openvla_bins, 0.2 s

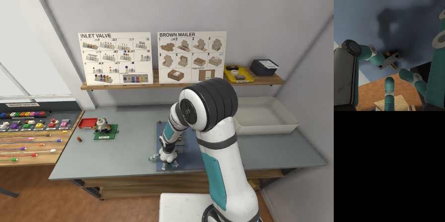R 7 318 837, 0 71 70, 24 68 -69, 36, tips 0 -26 133, 111 -36 131, 15 21 133, -15 22 132, -111 -36 131. Base. Camera 857, 0 -71 -71

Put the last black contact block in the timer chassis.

128 130 130 128 127 128 58 128 128 128 128 128 128 128 128 128 128 128 128 128 128 128 128 128 128
